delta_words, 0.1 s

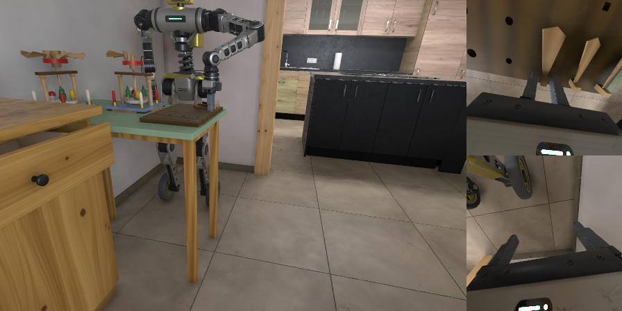R -546 562 1855, 6 100 6, -99 5 16, 110. L -94 213 1161, -1 100 0, 22 0 97, 25. Base. Camera 1032, 1 36 93, 100 -4 0

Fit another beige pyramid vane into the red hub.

R right 0 L right 0 close 24 B500500500
